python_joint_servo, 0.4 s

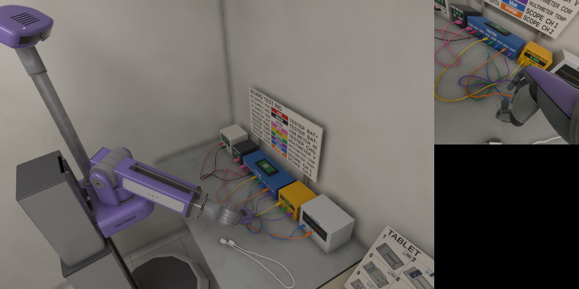R joints 49 68 15 44 -63 -66, 457 -264 72, -3 29 -96, 100 7 -1, 10, tips 17 27 104, 17 68 105, 6 37 87, -9 31 78, -18 32 70. Torso joints 697. Base. Camera 27 -977 1098, 38 73 -57, 84 -53 -12
arm.servo_j([0.851, 1.184, 0.015, 0.764, -1.106, -1.153])
arm.gripper.move(0.010)
arm.move_thumb(0.017, 0.027, 0.104)
arm.move_index(0.017, 0.068, 0.105)
arm.move_middle(0.006, 0.037, 0.087)
arm.move_ring(-0.009, 0.031, 0.078)
arm.move_little(-0.018, 0.032, 0.070)
torso.move(0.697)
base.move(0.000, 0.000, 0.000)

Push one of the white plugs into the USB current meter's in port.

arm.servo_j([1.023, 1.163, 0.031, 0.690, -1.401, -1.527])
arm.gripper.move(0.009)
arm.move_ring(-0.009, 0.031, 0.077)
arm.move_little(-0.018, 0.033, 0.070)
